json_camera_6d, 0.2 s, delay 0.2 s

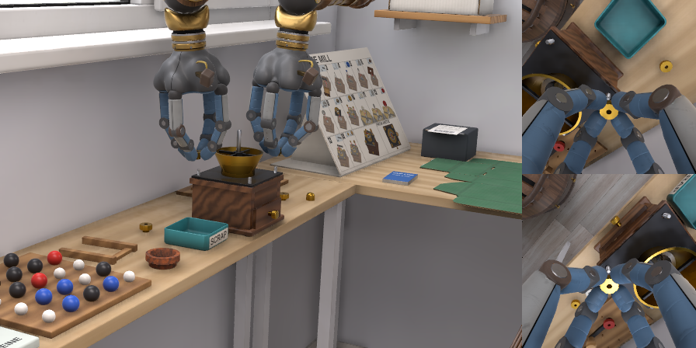R 32 -52 1607, -13 97 20, -89 -20 41, 16, tips 0 -17 178, 17 -1 178, 0 18 178, -17 1 178. L -115 -44 1558, 5 96 26, -44 26 -86, 16, tips 0 18 177, 18 1 179, 1 -17 178, -17 0 178. Camera 461, 4 -97 -23
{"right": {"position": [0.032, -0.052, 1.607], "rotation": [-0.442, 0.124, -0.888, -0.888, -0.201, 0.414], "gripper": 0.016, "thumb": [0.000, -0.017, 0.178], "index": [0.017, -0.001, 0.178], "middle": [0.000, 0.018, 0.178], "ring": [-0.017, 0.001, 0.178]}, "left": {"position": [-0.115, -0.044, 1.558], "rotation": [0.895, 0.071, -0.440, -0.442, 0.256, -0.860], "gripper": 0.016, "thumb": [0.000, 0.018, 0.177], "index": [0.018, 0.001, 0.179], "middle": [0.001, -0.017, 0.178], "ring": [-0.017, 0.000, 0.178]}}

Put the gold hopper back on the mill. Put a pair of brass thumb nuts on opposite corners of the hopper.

{"right": {"position": [0.029, -0.032, 1.612], "rotation": [-0.442, 0.124, -0.888, -0.888, -0.202, 0.414], "gripper": 0.001, "thumb": [0.000, -0.003, 0.170], "index": [-0.004, 0.002, 0.165], "middle": [-0.001, -0.003, 0.165], "ring": [0.004, -0.002, 0.165]}, "left": {"position": [-0.113, -0.026, 1.565], "rotation": [0.895, 0.071, -0.440, -0.443, 0.256, -0.859], "gripper": 0.001, "thumb": [0.000, 0.004, 0.169], "index": [-0.004, -0.001, 0.165], "middle": [0.002, 0.005, 0.165], "ring": [0.003, 0.002, 0.165]}}
